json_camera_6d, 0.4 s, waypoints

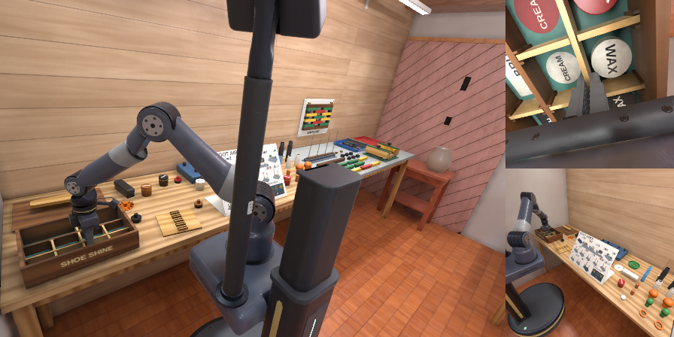R -561 247 883, -13 91 39, 67 37 -65, 5. Base. Camera 688, 12 -91 -39
{"arm": {"position": [-0.561, 0.247, 0.883], "rotation": [0.733, -0.171, 0.659, 0.667, 0.372, -0.645], "gripper": 0.005}, "base": [0.000, 0.000, 0.000]}

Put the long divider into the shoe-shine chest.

{"arm": {"position": [-0.561, 0.249, 0.884], "rotation": [0.732, -0.178, 0.657, 0.668, 0.372, -0.644], "gripper": 0.016}, "base": [0.000, 0.000, 0.000]}
